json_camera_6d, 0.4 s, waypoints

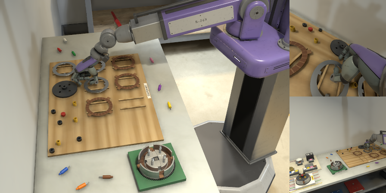R -252 -47 1505, 3 87 50, -99 7 -8, 15, tips 17 24 104, 17 71 105, 6 36 87, -8 31 78, -18 32 70. Base. Camera 1847, 0 -74 -67
{"arm": {"position": [-0.252, -0.047, 1.505], "rotation": [0.107, 0.490, -0.865, -0.994, 0.075, -0.080], "gripper": 0.015, "thumb": [0.017, 0.024, 0.104], "index": [0.017, 0.071, 0.105], "middle": [0.006, 0.036, 0.087], "ring": [-0.008, 0.031, 0.078], "little": [-0.018, 0.032, 0.070]}, "base": [0.000, 0.000, 0.000]}

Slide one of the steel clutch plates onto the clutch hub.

{"arm": {"position": [-0.251, -0.040, 1.511], "rotation": [0.107, 0.491, -0.865, -0.994, 0.074, -0.081], "gripper": 0.015, "thumb": [0.017, 0.024, 0.104], "index": [0.017, 0.071, 0.105], "middle": [0.006, 0.036, 0.087], "ring": [-0.008, 0.031, 0.078], "little": [-0.017, 0.033, 0.071]}, "base": [0.000, 0.000, 0.000]}
